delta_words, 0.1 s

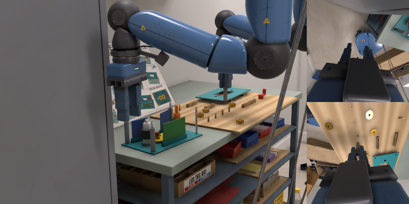R 244 333 1547, 0 100 0, -77 0 63, 13. L -66 277 1004, 0 100 0, 52 0 86, 39. Base. Camera 451, -1 24 97, 100 4 0

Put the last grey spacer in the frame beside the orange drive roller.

R left 26 up 13 near 45 cw 1 close 4 L right 0 B500500500
